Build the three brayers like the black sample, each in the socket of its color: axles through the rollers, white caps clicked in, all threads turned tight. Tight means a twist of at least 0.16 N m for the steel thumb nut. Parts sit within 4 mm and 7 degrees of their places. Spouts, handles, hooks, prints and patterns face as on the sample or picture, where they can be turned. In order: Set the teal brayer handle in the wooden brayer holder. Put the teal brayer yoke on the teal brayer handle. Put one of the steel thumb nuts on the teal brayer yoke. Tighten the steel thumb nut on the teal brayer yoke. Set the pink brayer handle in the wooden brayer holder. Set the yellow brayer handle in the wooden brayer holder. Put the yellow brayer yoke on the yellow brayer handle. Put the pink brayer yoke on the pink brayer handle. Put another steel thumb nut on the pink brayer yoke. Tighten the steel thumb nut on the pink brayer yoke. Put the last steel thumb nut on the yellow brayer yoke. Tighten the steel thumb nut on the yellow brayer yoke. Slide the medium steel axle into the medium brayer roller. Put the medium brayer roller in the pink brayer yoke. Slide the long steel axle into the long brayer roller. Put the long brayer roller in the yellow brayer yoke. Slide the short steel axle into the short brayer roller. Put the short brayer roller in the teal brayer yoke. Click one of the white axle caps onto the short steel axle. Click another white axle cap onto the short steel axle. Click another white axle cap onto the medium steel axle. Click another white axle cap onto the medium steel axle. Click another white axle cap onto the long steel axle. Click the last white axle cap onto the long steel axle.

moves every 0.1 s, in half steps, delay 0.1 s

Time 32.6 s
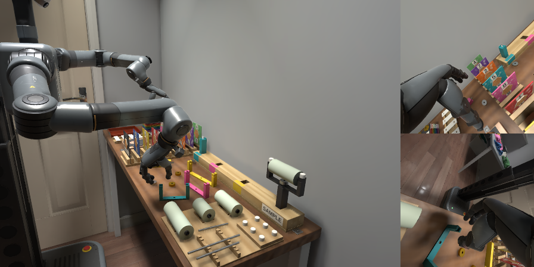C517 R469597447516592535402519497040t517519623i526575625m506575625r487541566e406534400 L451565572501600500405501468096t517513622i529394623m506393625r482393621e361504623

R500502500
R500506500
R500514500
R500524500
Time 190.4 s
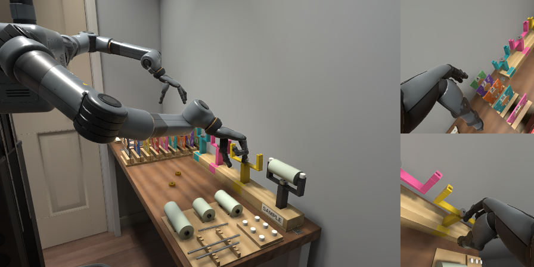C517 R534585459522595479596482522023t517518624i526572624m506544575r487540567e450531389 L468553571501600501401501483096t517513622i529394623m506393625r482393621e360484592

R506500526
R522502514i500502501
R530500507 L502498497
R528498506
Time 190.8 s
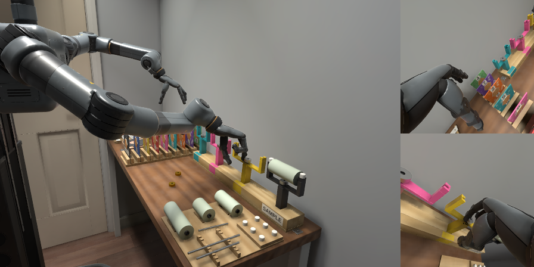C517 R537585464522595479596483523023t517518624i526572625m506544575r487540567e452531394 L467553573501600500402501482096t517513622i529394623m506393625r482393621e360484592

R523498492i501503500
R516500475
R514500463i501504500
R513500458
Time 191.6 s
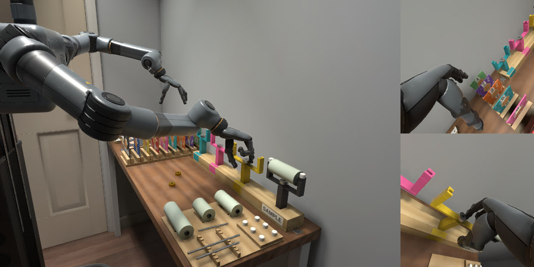C517 R538585455522595479596482522026t517518624i526578625m506544575r487540567e450531388 L468553572501600501401501483096t517513622i529394623m506393625r482393621e361484592

R480498490i500495499
R492498497 L497498500
R500500500i500500499
Ri500501500
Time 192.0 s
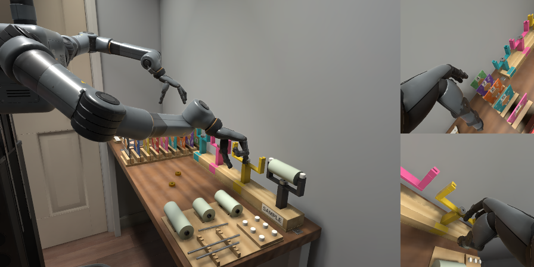C517 R535585454522595479596483522024t517518624i526573624m506544575r487540567e449530385 L468553572501600501402501483096t517513622i529394623m506393625r482393621e360484592

R500500500
L500500500
hold
hold
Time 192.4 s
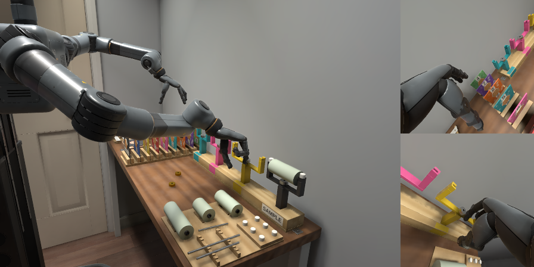C517 R535585454522595479596483522024t517518624i526574625m506544575r487540567e449530385 L468553572501600500402501483096t517513622i529394623m506393625r482393621e360484592

hold
hold
hold
hold
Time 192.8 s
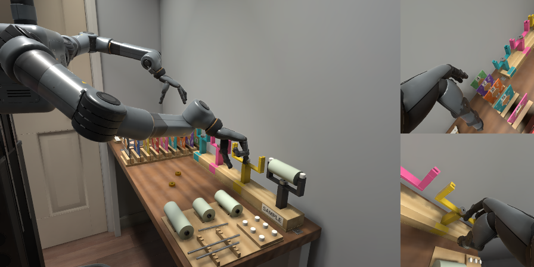C517 R535585454522595479596483522024t517518624i526574625m506544575r487540567e449530385 L468553572501600500402501483096t517513622i529394623m506393625r482393621e360484592

hold
R498500516
R496498532
R490498537 L500500500
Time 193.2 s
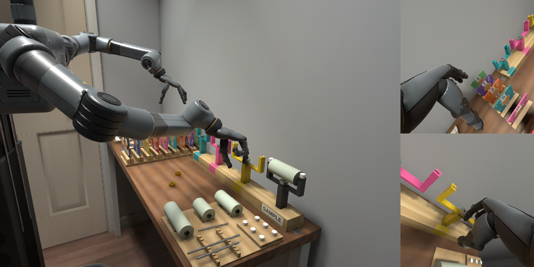C517 R535585457522595479596483522023t517518624i526572624m506544575r487540567e450531387 L468553572501600501402501483096t517513622i529394623m506393625r482393621e360484592

R488500533i500502501
R504502525
R522502514i500503501
R532500511
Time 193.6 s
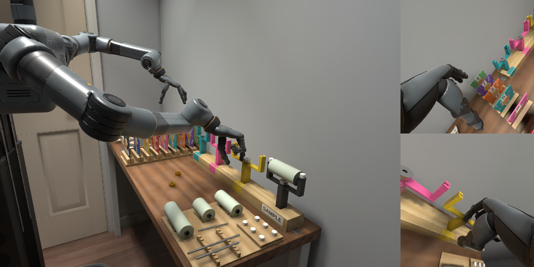C517 R535585463522595479596483523021t517518624i525568624m506544575r487540567e451532392 L467553572501600500402501483096t517513622i529394623m506393625r482393621e360484592

R533500509i501508501
R525502493i501507501
R516500475i501506500
R513500465
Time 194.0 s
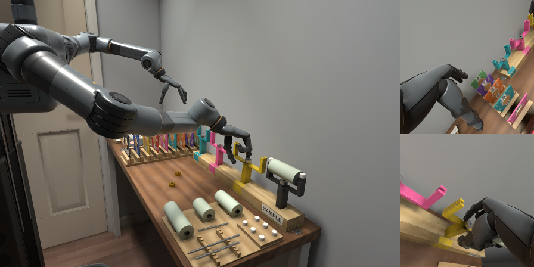C517 R540585463522595479596483523026t517518624i526578626m506544575r487540567e452531394 L468553573501600500402501482096t517513622i529394623m506393625r482393621e360484592

R511500461e499490482 L498498496
R496498472i500498500e496490478
R478500486i500497500
R469502492
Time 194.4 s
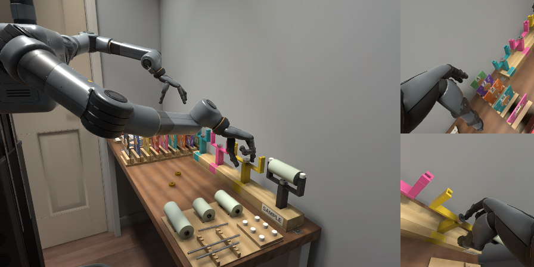C517 R540585456522595479596482522026t517518624i526578625m506544575r487540567e451530389 L468553572501600501402501483096t517513622i529394623m506393625r482393621e361484592

R469500492i500496500
R476500505i500495500
R485500524i500495499
R486500537i500496499 L499500502
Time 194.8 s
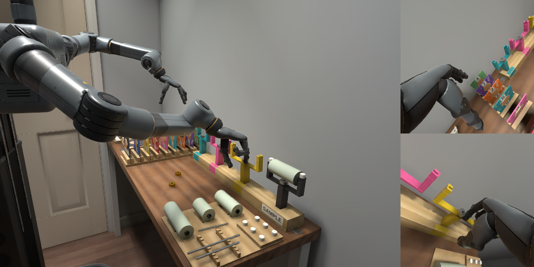C517 R535585456522595479596482521023t517518624i526572625m506544575r487540567e450531387 L468553571501600501402501483096t517513622i529394623m506393625r482393621e361484592

R488500541
R506500529i500502501 L500502507
R524500515i500502501
R529500508 L501498496
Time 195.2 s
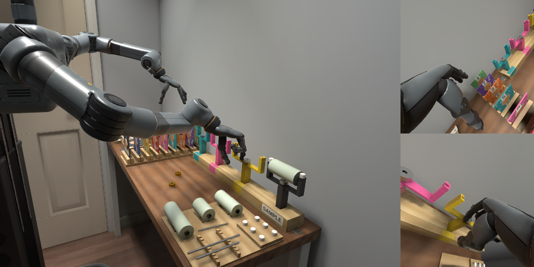C517 R536585463522595479596483522023t517518624i526572625m506544575r487540567e451532392 L467553573501600500402501482096t517513622i529394623m506393625r482393621e360484592

R527498507i500502500
R523498492
R516500475i501504500
R514500463i501504500e500488480 L501500498
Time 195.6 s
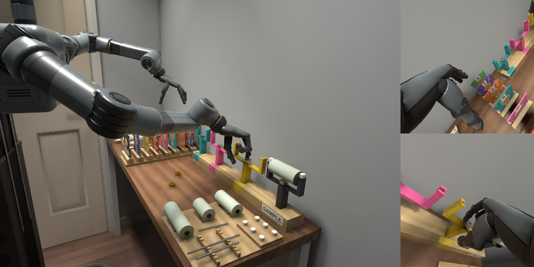C517 R540585463522595480596483523025t517518624i526575625m506544575r487540567e452531394 L467553573501600500402501482096t517513622i529394623m506393625r482393621e360484592

R513500458i500501500
R496500468500502500500i500498500
R475500484i500498500
R467500491i500497500 L499500502
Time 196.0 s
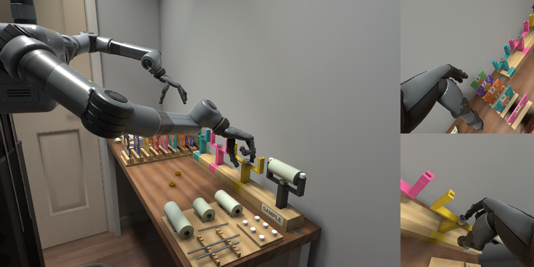C517 R540585456522595479596483522027t517518624i526579625m506544575r487540567e451530389 L468553571501600501402501483096t517513622i529394623m506393625r482393621e361484592

R469500495i500494500 L496500505
R477500508i499492499
R484500525i500493499
R486500537i500495499 L499500502
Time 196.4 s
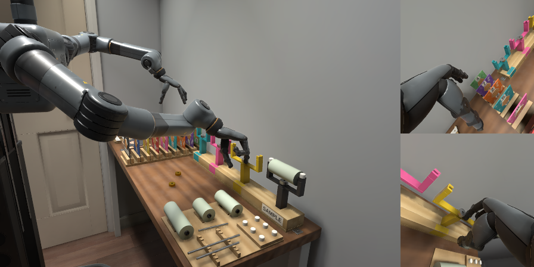C517 R535585456522595478596483521025t517518624i526575625m506544575r487540567e450531388 L468553572501600501401501483096t517513622i529394623m506393625r482393621e361484592

R484500543i500496499
R497500545
R514500542 L496502509
R529498521i500502501
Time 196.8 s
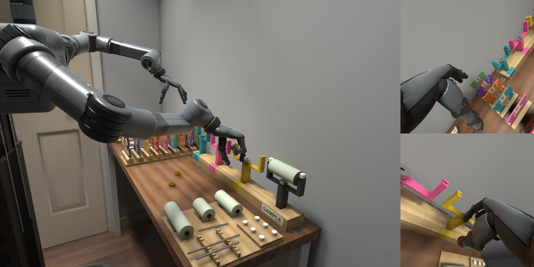C517 R535585463522595479596483522021t517518624i525568623m506544575r487540567e451532393 L467553573501600500402501482096t517513622i529394623m506393625r482393621e360484592

R530498510500498500500i501506502 L502500497
R521500485 L507498490
R513500465500500500500i500502500e500490480 L506498492
R513500462
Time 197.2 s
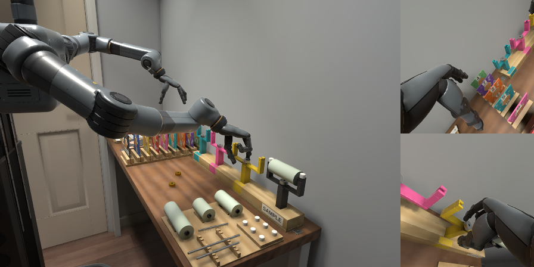C517 R540585463522595480596483523025t517518624i526575625m506544575r487540567e452531394 L468553572501600501402501482096t517513622i529394623m506393625r482393621e360484592

R513500462
R498502469
R477502481i500496500
R468500486
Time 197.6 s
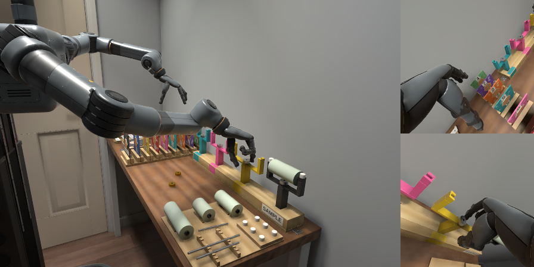C517 R540585456522595479596483523027t517518624i527581625m506544575r487540567e451530390 L468553572501600501402501483096t517513622i529394623m506393625r482393621e361484592

R467500491i499491499
R473500510i499488499 L495500504
R483498527
R487500535i500499500 L499500502
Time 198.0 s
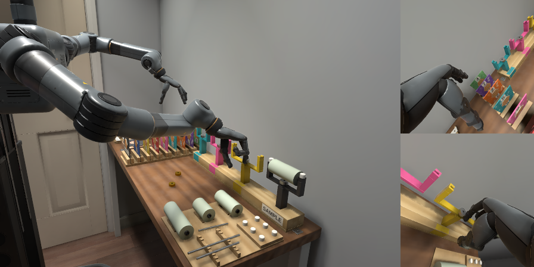C517 R534585457522595479596483522023t517518624i526571625m506544575r487540567e450531388 L468553572501600501402501483096t517513622i529394623m506393625r482393621e361484592

R490500530i500503500 L499500502
R506500522
R523498512e512492521
R531500512 L501500498
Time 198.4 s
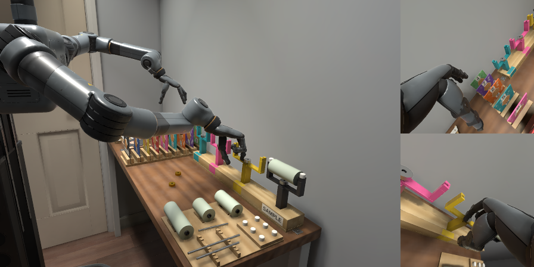C517 R536585463522595479596483522023t517518624i526572624m506544575r487540567e451531392 L467553572501600500402501483096t517513622i529394623m506393625r482393621e360484592

R531500515i500503501
R520500510
hold
R500500500
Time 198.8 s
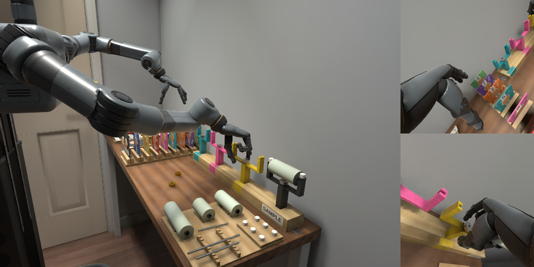C517 R540585465522595478596483522025t517518624i526575625m506544575r487540567e453531397 L468553572501600500402501483096t517513622i529394623m506393625r482393621e360484592

hold
Ri500499500 L498498499
hold
R500496500
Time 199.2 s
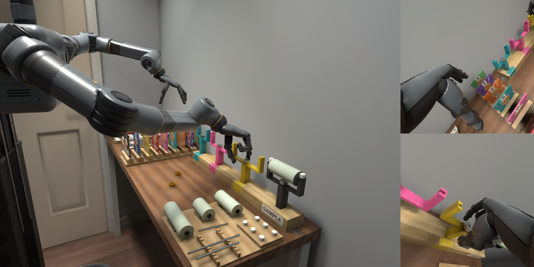C517 R540585465522595479596483522024t517518624i526574625m506544575r487540567e453531397 L468553572501600500402501483096t517513622i529394623m506393625r482393621e360484592

R500488500
R500478500
R499472502
R499476502
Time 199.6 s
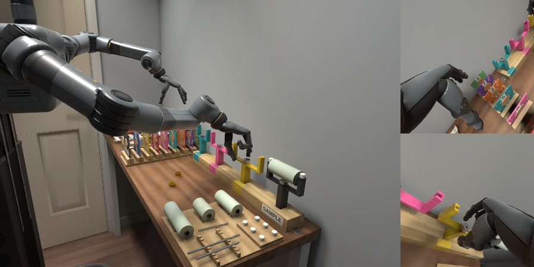C517 R540582465522595479596483522024t517518624i526574625m506544575r487540567e453530396 L468553572501600501402501483096t517513622i529394623m506393625r482393621e360484592

R500484503
R502492501
hold
hold
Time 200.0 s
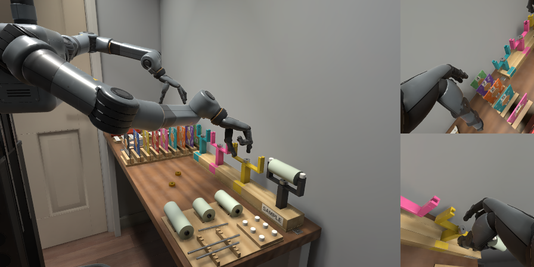C517 R540579466522595479596483522024t517518624i526574625m506544575r487540567e454529396 L468553572501600500402501483096t517513622i529394623m506393625r482393621e360484592

R500498500501498498500
Rt500497501i500505501m500500505
R500500497500500500500t500488501i501515501m500506522
Rt500477500i502522500m500529543
Rt500473497i503527497m500552543
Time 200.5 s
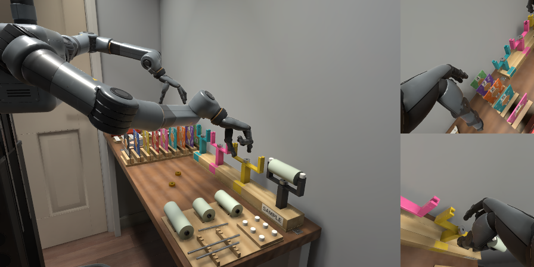C517 R540579465522595479596483523036t517512625i527583627m506545588r487540567e454529395 L468553572501600501402501483096t517513622i529394623m506393625r482393621e360484592

Rt500479497m500553528
Rm500539509
Rm500520500
hold
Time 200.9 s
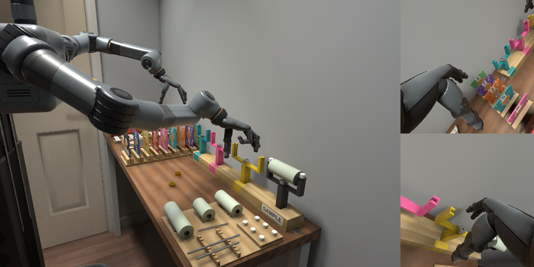C517 R540579465522595479596483523096t517487622i529606623m506602625r487540567e454529395 L468553572501600500402501483096t517513622i529394623m506393625r482393621e360484592

Rt500503501i499493501m500497499
R500498500500494503500t500508502i499488501m500489500
R503498500504488505500t500511502i499485501m500487501
R506496495506478512500t500510501i499488500m500487500
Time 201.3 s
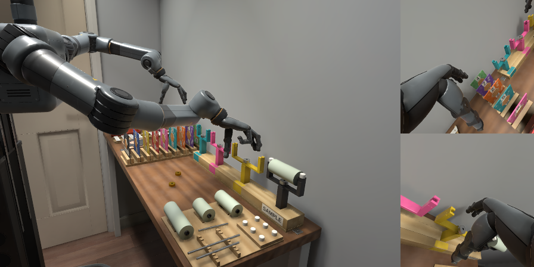C517 R540579465522596480595484526090t517492623i528597625m506599624r487540567e454528394 L468553572501600500402501483096t517513622i529394623m506393625r482393621e360484592

R509496491507468515500t500512500i499488500m500488500
R511496491509460519500t500510500i499488500m500488500e506466475
R513498492509458521500t500511500i500495500m500488500
R513498492507460520500t500511500i500495500m500495500
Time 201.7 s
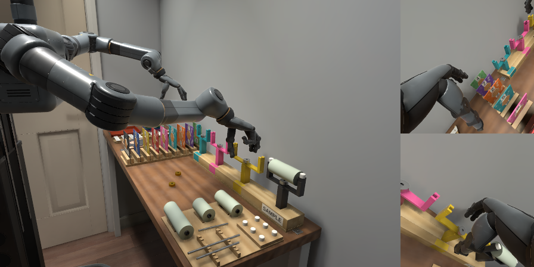C517 R542578464514598489588493548062t517505624i527582625m506584625r487540567e455522390 L468553572501600501402501483096t517513622i529394623m506393625r482393621e360484592

R512500494507464518500t500505500i500499500m500499500
R509500494506472512500t500508499i499492499m500495499r500500499
R504500498504482508500t500499500i500498500m500498500r500500501
R501500498502492504500t500502500r500500501
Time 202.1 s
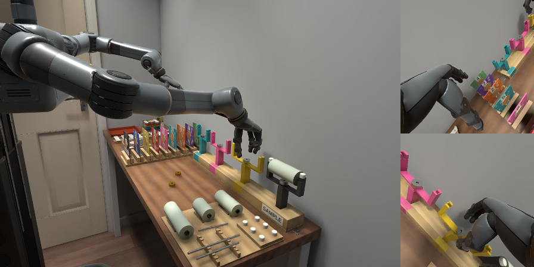C517 R544579463504600496574500567047t517514624i526577624m506578624r487540566e457518391 L468553572501600500402501483096t517513622i529394623m506393625r482393621e360484592

Rt500501500r500500501
hold
R500500500500500500500
hold
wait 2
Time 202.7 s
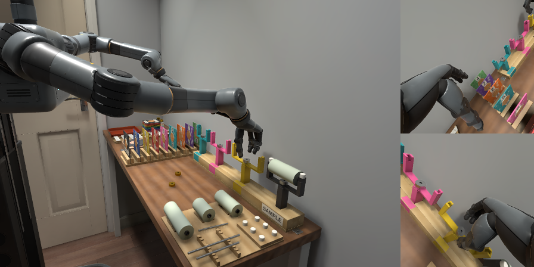C517 R544579463503600497573500568046t517516623i526578625m506578625r487540567e457518391 L468553572501600500402501483096t517513622i529394623m506393625r482393621e360484592

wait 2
R500506500t500505500i500495500m500495500
R500514500
R498522499i500495500m500495500
R498526499t500504500i500495500m500495500
R500522500499498502500t500504500i500495500m500495500
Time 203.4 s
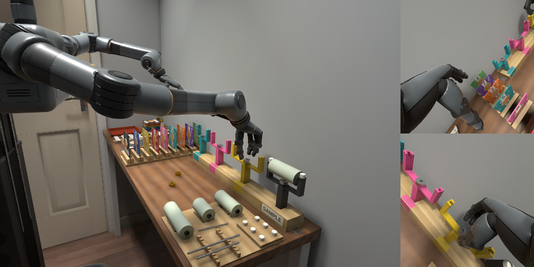C517 R544582463503600497573500568036t517520624i526573625m506573625r487540567e456520392 L468553572501600500402501483096t517513622i529394623m506393625r482393621e360484592

R500516500i500495500m500495500
R500506500500500500500t499504500i500495500m500495500
Rt499504500i500495500m500495500
Rt500504500i500495500m500495500
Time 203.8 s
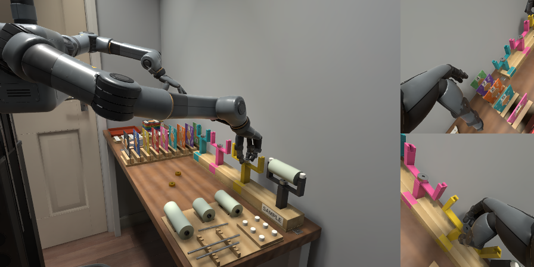C517 R544585463502600496573501569026t517524624i525567625m506567625r487540567e457521393 L468553572501600500402501483096t517513622i529394623m506393625r482393621e360484592

R500500500t500504500i500495500m500495500
Rt500504500i500495500m500495500
Rt501506499i500497499m500497499r500500499
Rt502522493i499490496m500491495r500500497
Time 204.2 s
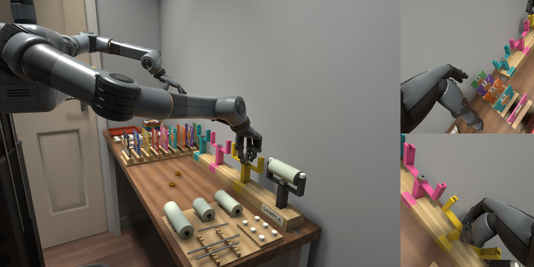C517 R544585463503600496573501569019t517527624i525562625m506562625r487540567e457521393 L468553572501600500402501483096t517513622i529394623m506393625r482393621e360484592

Rt505536484i499483493m500484491
Rt505540481i498480492m500482491r500500497
Ri498479491m500481490r500500497
R500498500500502500500r500500497
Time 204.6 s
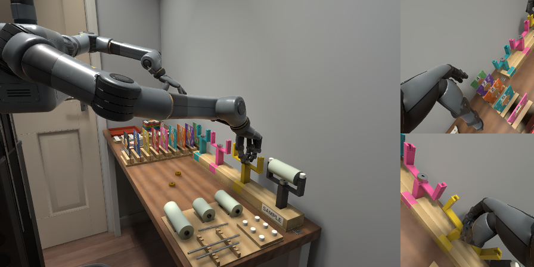C517 R544585463503600496573501569015t516530623i525562624m506562624r487540563e457521393 L468553572501600501402501483096t517513622i529394623m506393625r482393621e360484592

R500498500498514499500m500480490r500500497
R499500502497528498500r500500497
R499500502497534498500
R499500502497534498500r500501497
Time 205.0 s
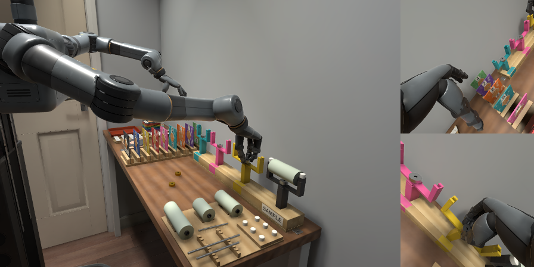C517 R544585464503600494583501556015t514530623i525561624m506563624r487540560e456522393 L468553572501600500402501483096t517513622i529394623m506393625r482393621e360484592

R500500500497534498500e501506508
R501498498498534499500t510538481i498481492r500501498
R501498498498534499500
R501500498500534500500t512538481r500501499
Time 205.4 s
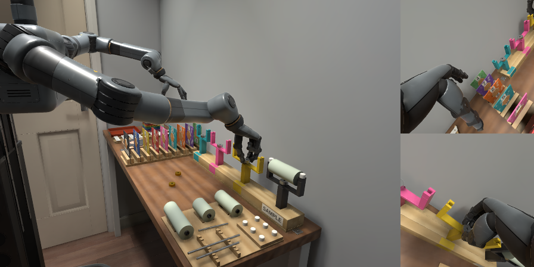C517 R544585464503600492594500534015t512530623i525560624m506563625r487541557e456524395 L468553572501600500402501483096t517513622i529394623m506393625r482393621e360484592

R500498500500526500500
R500498497500518500500
R500498497500514500500
R501500498499512502500
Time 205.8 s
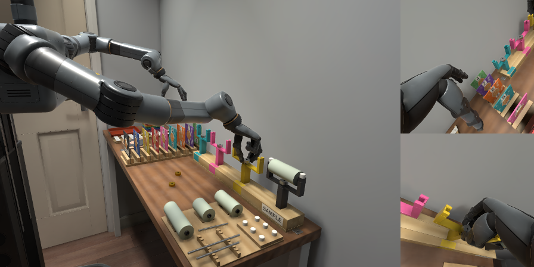C517 R544585464501600492598500520015t514530623i525559624m506563625r487542557e456526398 L468553572501600500402501483096t517513622i529394623m506393625r482393621e360484592

R501500498499512502500
R500498497498512499500t511539481m500478489r500501499
R498498499500512500500
R498500499500512500500
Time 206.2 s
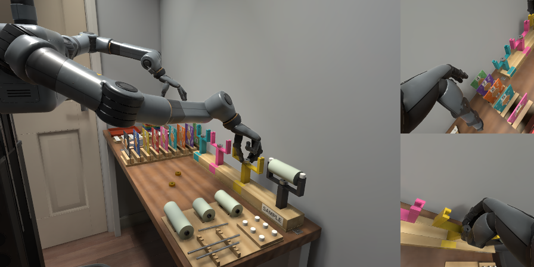C517 R544585464501600492599500512015t513530623i525559624m506563625r486543556e456526399 L468553572501600500402501483096t517513622i529394623m506393625r482393621e360484592

R501500498500512500500
R500500497500514500500t513539480i499484493
R500498497500514500500
R500500497500512500500
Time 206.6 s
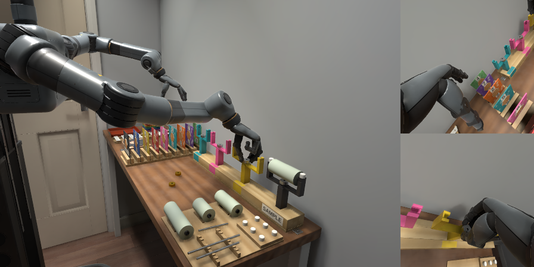C517 R544585464500600492600500504015t515530623i525559624m506563625r486543556e456527401 L468553572501600500402501483096t517513622i529394623m506393625r482393621e360484592

R498500499499512502500
R498500499499514502500
R498500499500514500500
R500500497500514500500
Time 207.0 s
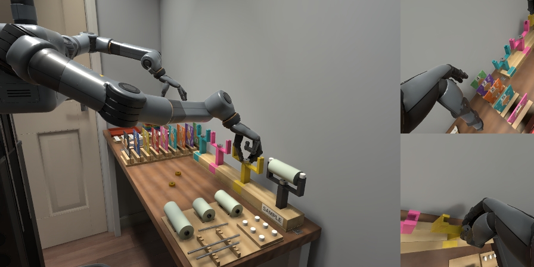C517 R544585464499600492600500495014t516530623i525559624m506564625r486543556e457527403 L468553572501600500402501483096t517513622i529394623m506393625r482393621e360484592

R500500497500514500500
R498500499500500500500
Rt510538481m500477488
hold
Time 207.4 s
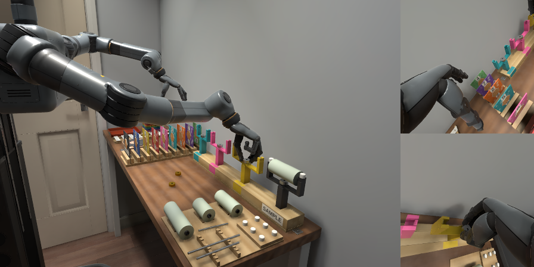C517 R544585464499600492600500494014t517530623i525559624m506563625r486543556e457527404 L468553572501600500402501483096t517513622i529394623m506393625r482393621e360484592

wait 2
Rt509537483i499485494m500478489
Rt505519494i499492497m500489495
Rt500499500i500501500m500499500
Rm500501500
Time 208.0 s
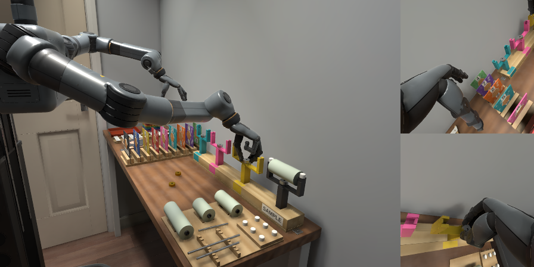C517 R544585464499600492600500494015t516530623i525559624m506564625r486543556e457527404 L468553572501600500402501483096t517513622i529394623m506393625r482393621e360484592

R498500499t500499500i500502500m500501500
Rt501499500i500502500m500502500
Rt501498500i500503500m500503500
Rt501496500i501507501m500504500r500498504
